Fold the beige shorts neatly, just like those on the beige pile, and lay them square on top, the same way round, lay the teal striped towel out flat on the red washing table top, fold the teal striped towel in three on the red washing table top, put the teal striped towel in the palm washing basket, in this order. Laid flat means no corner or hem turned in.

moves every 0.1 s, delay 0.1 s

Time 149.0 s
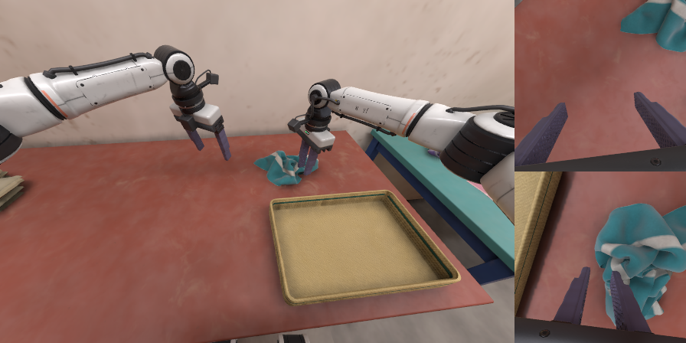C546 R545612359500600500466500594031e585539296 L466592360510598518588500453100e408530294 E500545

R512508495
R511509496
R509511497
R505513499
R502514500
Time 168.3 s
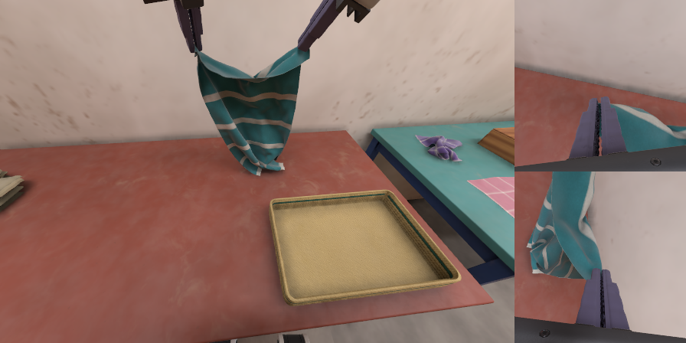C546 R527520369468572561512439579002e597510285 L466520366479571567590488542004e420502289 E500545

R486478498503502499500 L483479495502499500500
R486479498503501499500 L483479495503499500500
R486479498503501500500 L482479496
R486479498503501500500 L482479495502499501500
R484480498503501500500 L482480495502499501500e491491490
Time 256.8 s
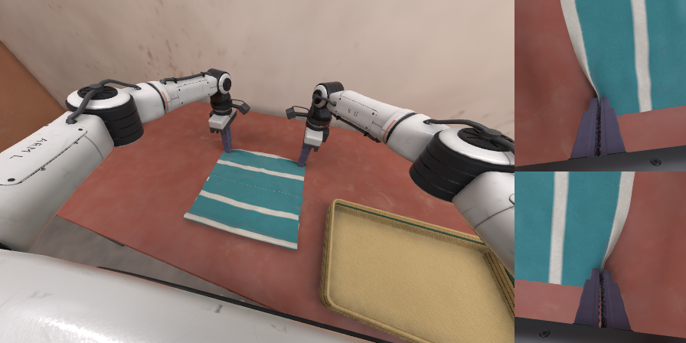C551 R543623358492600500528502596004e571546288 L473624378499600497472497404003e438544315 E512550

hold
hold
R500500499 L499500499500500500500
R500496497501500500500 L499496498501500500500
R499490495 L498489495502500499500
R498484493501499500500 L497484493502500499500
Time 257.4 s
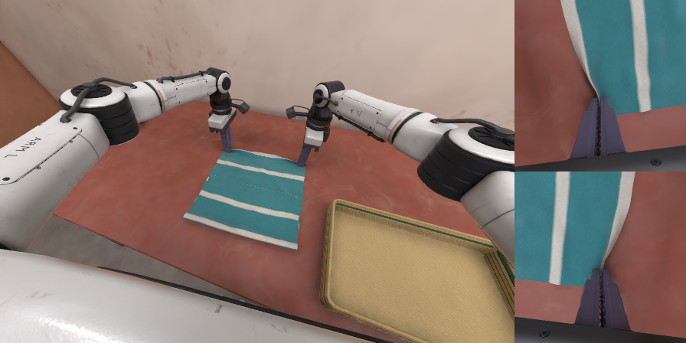C551 R543622357493600501528501596003e573545287 L472622377499600498472498404003e436543314 E512550

R497483492502500499500 L497484492503500499500
R498484492503500498500 L498485491503500499500
R498485491503500498500 L498485490503500499500
R497486490503500498500 L497486490503500499500
R497487489503500498500 L497486490503500499500
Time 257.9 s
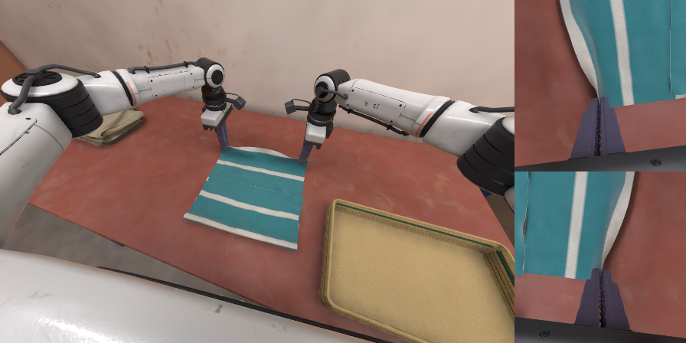C551 R541613353496600506528495596003e583539285 L471613372501600505472505404003e423538313 E512550

R497486489503500498500 L497486489503500499500
R497487489503500498500 L497486489503500499500e482488493
R497487489503501497500 L497487489503500499500e482489492
R497487489503501497500 L497488489504500498500
R497488488503500498500 L497488488504500498500
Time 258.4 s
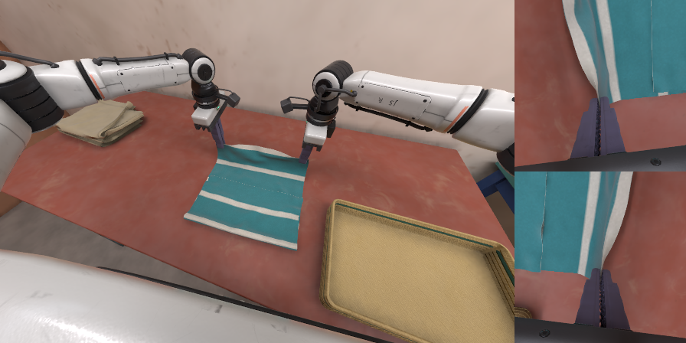C551 R539606346501599513528487595003e589534282 L469606366503599512472512405003e412533309 E512550

R497488487503500498500 L496488488504500499500
R497489488503500497500 L496489488503500499500
R497491491503500497500 L497492490502500499500
R498494493 L498494493502500500500
R499497496 L500497496501500500500
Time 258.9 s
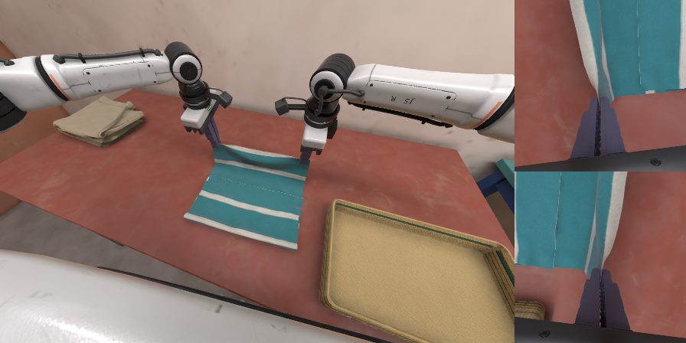C551 R538600340505598520527480594003e593529280 L467600360506598519473520406003e403530304 E512550

R500500499500500500500
hold
hold
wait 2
B499500500
B490500500
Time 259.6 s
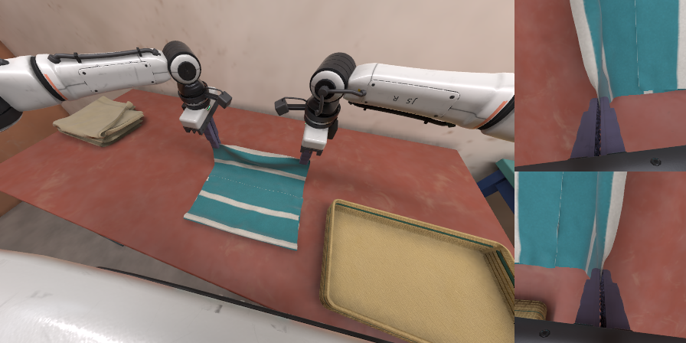C551 R538599340505598520527480594003e593528280 L467599359506598519473520406003e402530304 E512550

B476500500
B461500500
L499498498 B453500500
B452500500
B460500500
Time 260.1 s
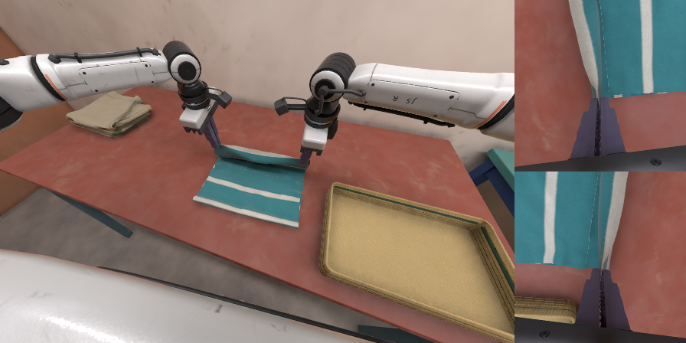C551 R538599340505598520527480594003e594528283 L467599359506598519473520406003e402530307 E512550

B474500500
B490500500
hold
hold
hold
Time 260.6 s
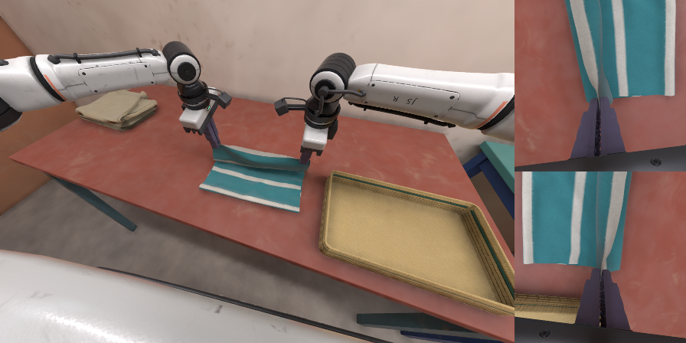C551 R538599340505598520527480594003e593528280 L467600359506598520473520406003e401530303 E512550

hold
hold
hold
hold
hold
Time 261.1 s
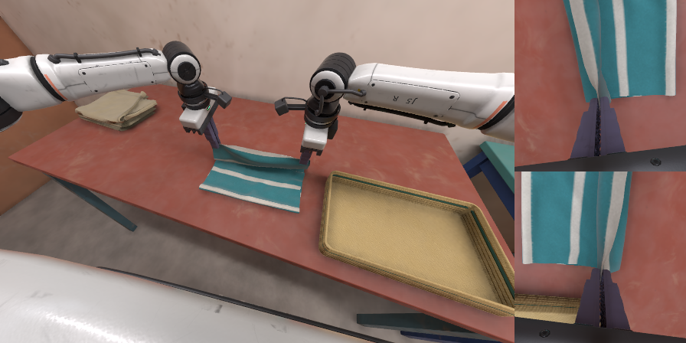C551 R538599340505598520527480594003e593528280 L467600359506598519473520406003e401530304 E512550

hold
hold
hold
R499502498502500499500 L498502499502500499500
R497504496505500498500 L497504497505500499500
R495506493509500498500 L496506494508500498500
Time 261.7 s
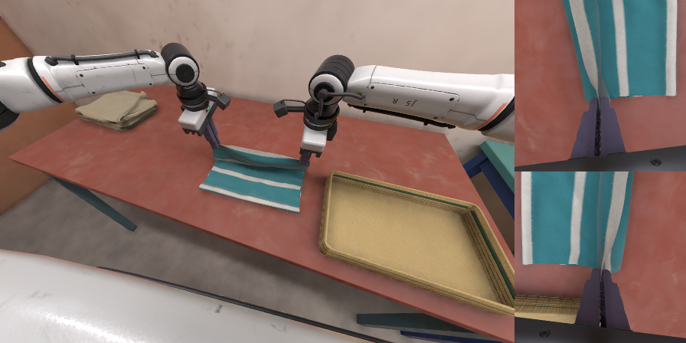C551 R537600339506597522527477594003e593528280 L467600359506597522473523406003e400530303 E512550

R494508491511501497500 L495508493511500497500
R494508490511501497500 L494509493512501496500
R495508491511500496500 L495508493511501496500
R496509492511500496500 L497508493511500497500
R497509491511500497500 L497508492511500497500
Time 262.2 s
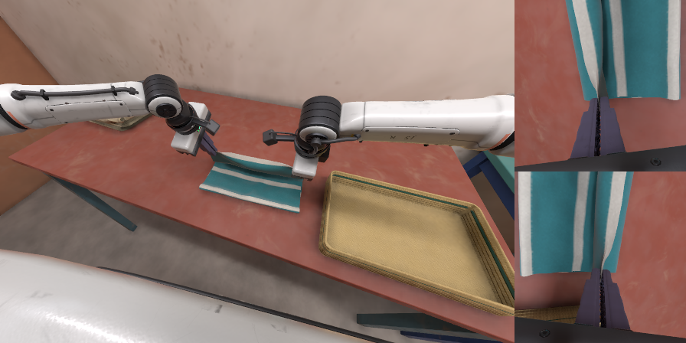C551 R534604335513590541525457586003e595528279 L464604355512590541474543413003e390534295 E512550

R497509490510500497500 L497509491511500497500
R497509490510500497500 L497510490511500497500
R497510490511500497500 L497510490510500497500
R497510490511500497500 L497510490510500497500
R498510490510500497500 L498510491511500497500
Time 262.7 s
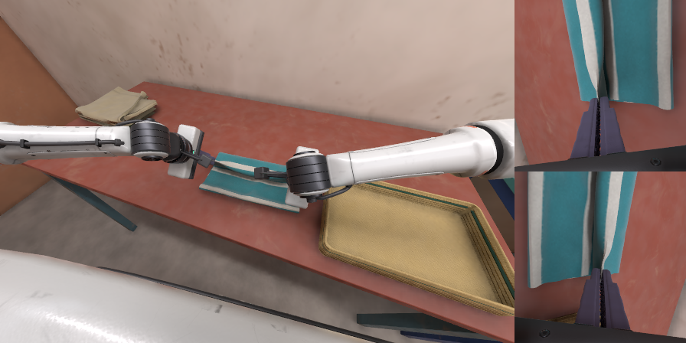C551 R533610329518579559522438575003e592532281 L463610350517579559477562424003e382539288 E512550

R498510491510501496500 L498510491511501497500
R498511491510501497500 L498510491510501497500
R497510491509500497500 L497510492509500497500
R498509493508500497500 L498509493508500497500
R499506495506500498500 L499506495506500498500
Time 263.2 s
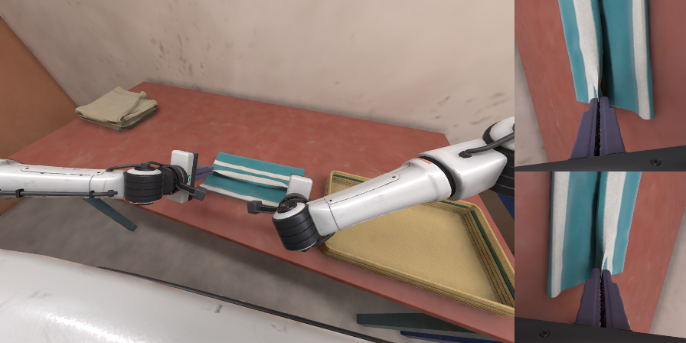C551 R531615324522566572519425563003e584539284 L461615345521566572481575436003e377546281 E512550

R500503497503500499500 L500503498503500499500
L500501500501500500500
hold
L500500500
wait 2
R500500501
hold
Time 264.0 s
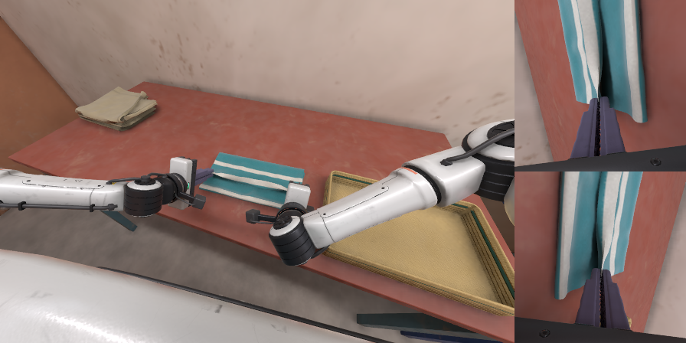C551 R531616323523562575518421559003e582541285 L461616344523562575482579441003e377548280 E512550

hold
hold
R500500499 L500500499
R500500497 L499501497
R499501496 L499501496
R499501497 L499500497
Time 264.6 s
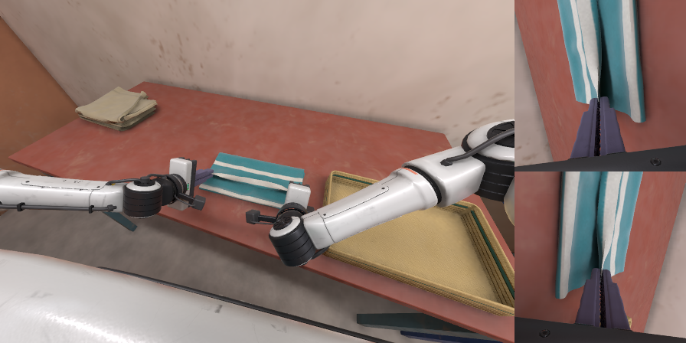C551 R531616322523562575518421559003e582542285 L461617343523562575482579441003e377548280 E512550

R500500499500500501500
R500500499
R500500500 L500500500
hold
R500500500500500500510 L500500500500500500510
hold
L500500500
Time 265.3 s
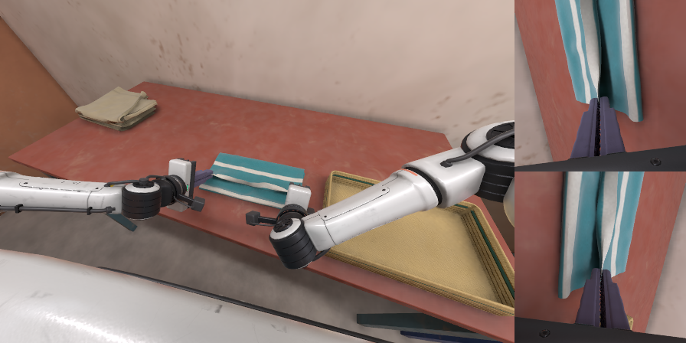C551 R531617322522562575518421559003e582542285 L461617343523562575482579441003e377548279 E512550

hold
hold
hold
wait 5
R499500498499500500500 L499500497
R498499495498500500500 L498499495498500501500
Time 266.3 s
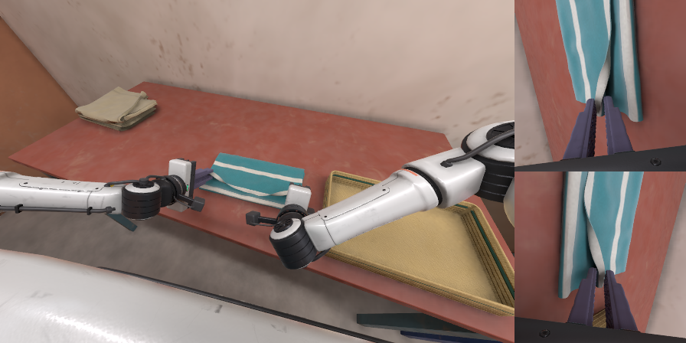C551 R531616322522562575518421559013e582542285 L461617343523562575482579441013e376548279 E512550

R497498492497499500500 L498499492496500501500
R497499489495499501500 L498498490495500501500
R497499488494500502500 L497498488495500502500
R497498489494500502500 L497498489494500502500
R497498489494500502500 L497498489493500502500
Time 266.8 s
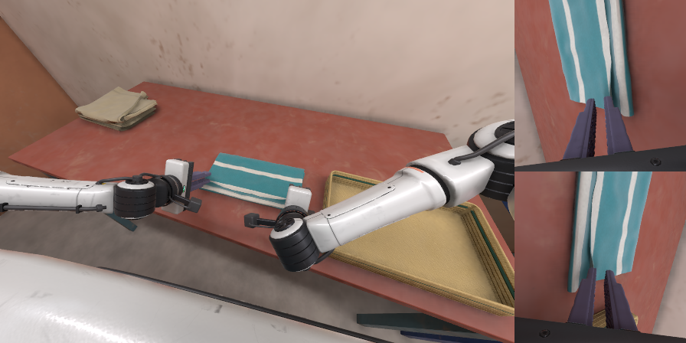C551 R529616317521568571519426565013e583541285 L459616338521567571480574436013e375546277 E512550

R497497489493500502500 L497498489493500502500
R498497491493500502500 L498497491493500502500
R498498494492500502500e506493498 L498497493492500502500
R499497495492500502500e506492498 L498497495492500502500
R499496495492500502500 L499496495492500502500e503493505
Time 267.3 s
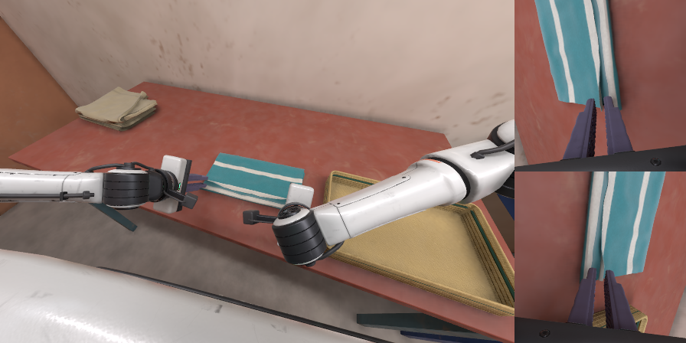C551 R528615312518577561522437574013e586539284 L458615332518577561478564426013e374543277 E512550

R499495494492500502500 L499495494492500503500e504492507
R499494495492500502500 L499494495492500503500
R499494495492500502500 L499494495492500502500
R498493495493500503500 L499493496493500502500
R499493496494500502500 L499494496494500502500
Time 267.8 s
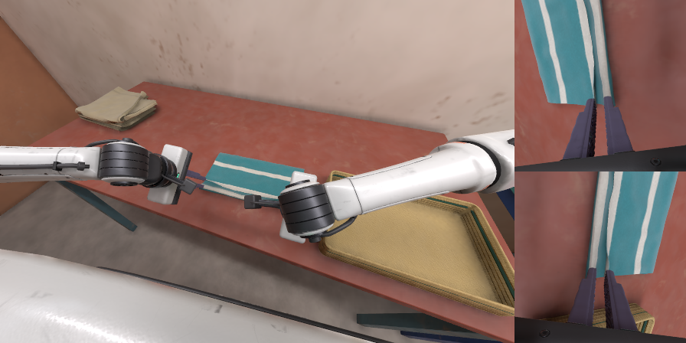C551 R527611309515586548524450583013e590535282 L457611329515586548475550417013e376539279 E512550

R500495498496500501500 L500495497495500501500
R499498499498500501500
hold
R500500500
hold
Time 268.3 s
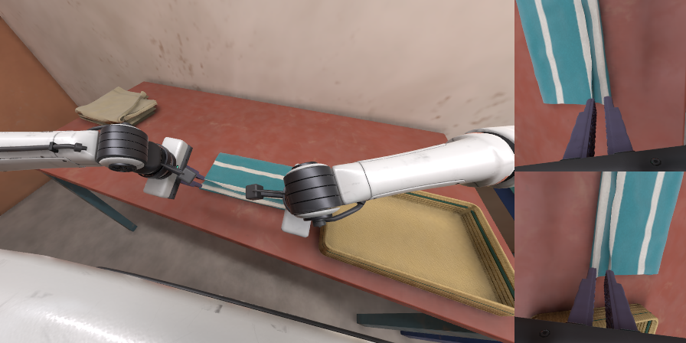C551 R527609308512590543525456586013e592534281 L457609328513590542474544414013e376538280 E512550

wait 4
L499500501
hold
L500500500
hold
R500501501499500500540 L501501501499500501540
R501501503497500500540 L501501502497500501540
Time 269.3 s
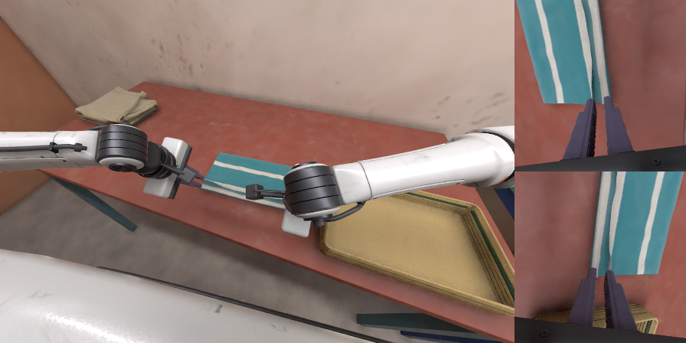C551 R527609308512590542525456586013e592534281 L457609328513590542474544414013e376538280 E512550

R502502505495500501540 L502502504495500502540
R502503507493501502540 L502503506493500502540
R502504508491500503540 L504504506492500502540
R502505507490500503525 L504504506491500503540
R503505506490500503500 L503504505490500503539
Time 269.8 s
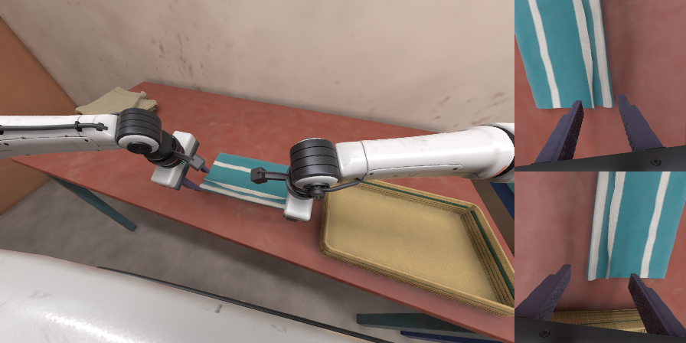C551 R528611311509595530527468591090e595535280 L458611331509595531473532409062e381537286 E512550

R502505506490500503500 L503504504490499503500
R502505505490500503500 L503505504490499503500
R502505503491500503500 L503505503491500503500
R503506503491500502500 L502506503491500503500
R503508503491500502500 L502508503491500503500
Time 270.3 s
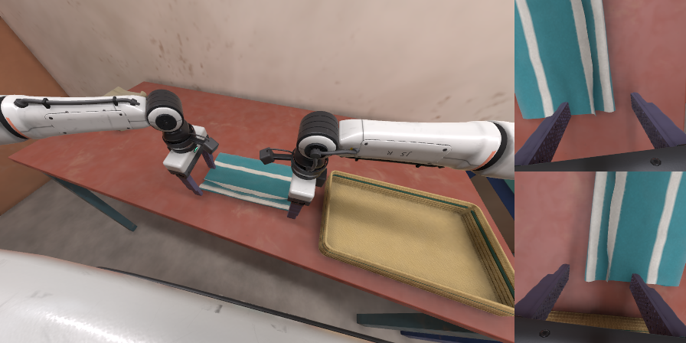C551 R529614314504599512528488595090e596537279 L460614333503599512472512405090e389536295 E512550

R502509502491500503500 L502509502491500503500
R502509501491500503500 L502509501491500503500e514500512
R501509498493500502500 L501509498493500502500e510500508
R499509495 L500509495
R498508493 L498508493
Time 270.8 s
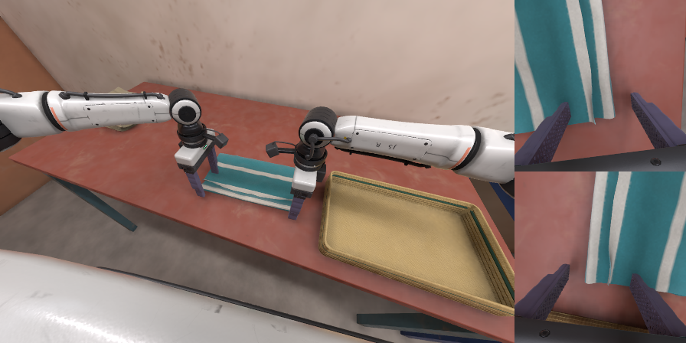C551 R530619314499600496528504596090e595542279 L461619333499600496472496404090e397537301 E512550

R498506491 L497506492
R498504490 L497505490
R498502490 L497503490
R497502490 L497501489
R497502489 L497501489
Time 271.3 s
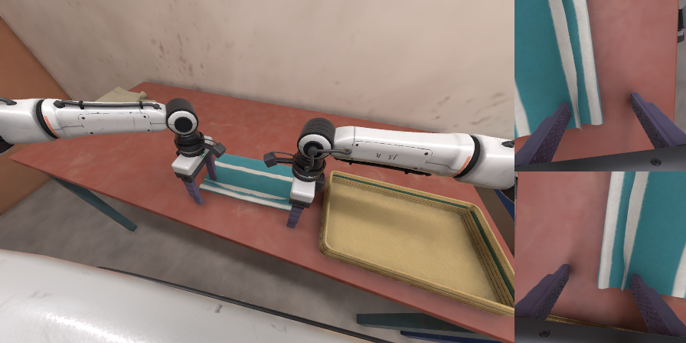C551 R529622308500600496528504596090e596543279 L459622328499600497472496404090e394538299 E512550

R498501490 L498501491
R498501493 L499502493
R499502496 L499502496
L499501498
hold
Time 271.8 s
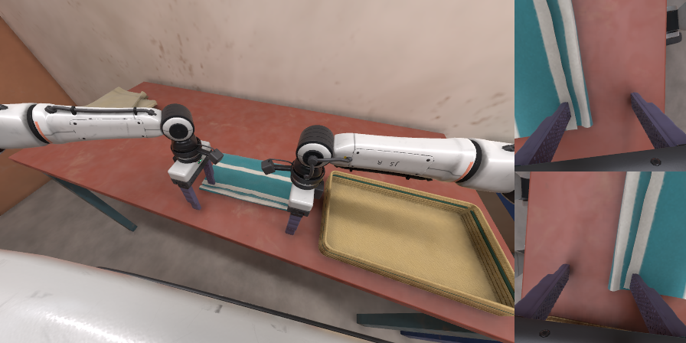C551 R528622305500600496528504596090e596544279 L459622324499600497472497404090e392539297 E512550

hold
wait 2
R500496500 L500496500
R500492500 L500492500
R500487500 L500487501
R500484501500499501500 L500484502
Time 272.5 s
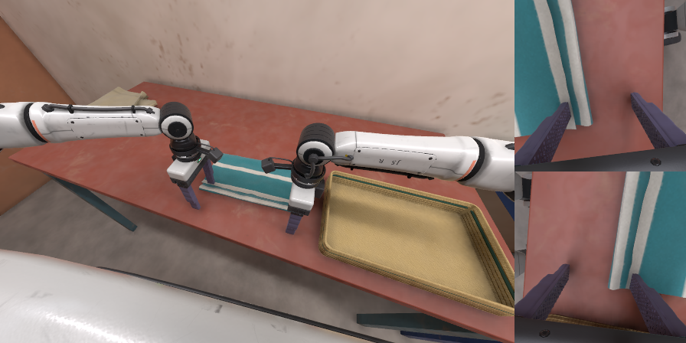C551 R528621305500600496528504596090e597543279 L458621324499600497472497404090e392538297 E512550

R501485506501499501500 L501485506
R503488510501500500500 L502488510501500499500
R504491514501500499500 L504491514
R504493516502500499500 L504493516501500500500
R504494517 L504494517502500500500e508494506
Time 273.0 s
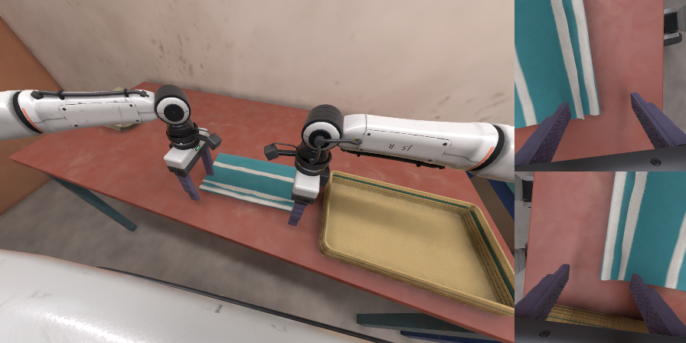C551 R529614309499600498528502596090e597539279 L459613328500600498472498404090e392536298 E512550

R504495516 L504495516
R503496513501500500500 L504497513
R502498509 L503498509
R501499505
L500499502
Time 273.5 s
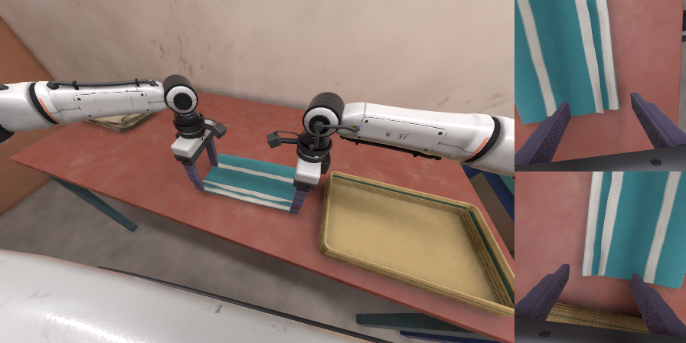C551 R531612316500600499528501596090e596538279 L461612336500600499472499404090e396535301 E512550

hold
R500500500
E498500
E481500
E452500
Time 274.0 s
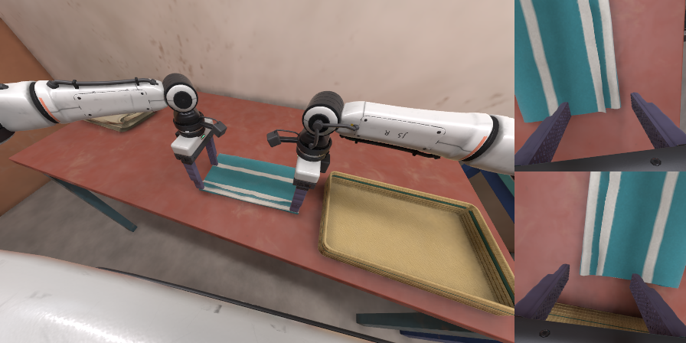C551 R530612317500600500527500596090e595538280 L461612336500600499472499404090e396535300 E512550

E419500
E396500
E390500
E404500
E435500
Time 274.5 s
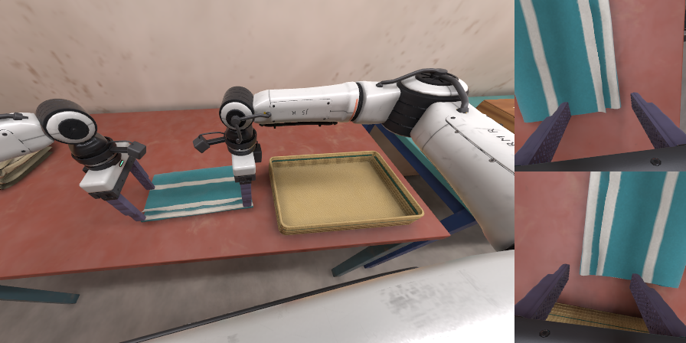C551 R487612321500600500480500598090e562538317 L416612306500600499519499402090e375535245 E485550

hold
hold
hold
hold
hold
hold
